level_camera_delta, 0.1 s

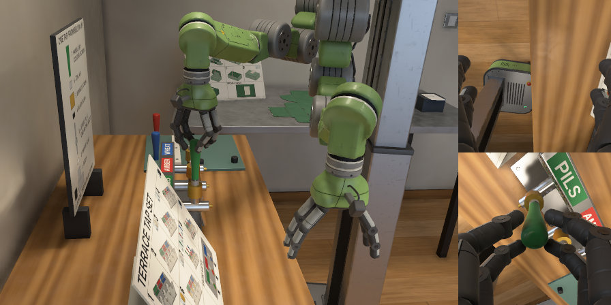R -62 397 982, 0 100 1, -89 0 46, 20, tips 18 -18 147, 18 18 147, -18 18 147, -18 -18 147. L 203 460 673, 0 100 0, -100 0 -7, 126, tips 18 74 147, 18 -74 147, -18 -74 147, -18 74 147. Base. Camera 648, 2 39 92, 100 -4 0

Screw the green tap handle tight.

R500501500500497500500t500500500i500500500m500500500r500500500 L500500500 B500500500
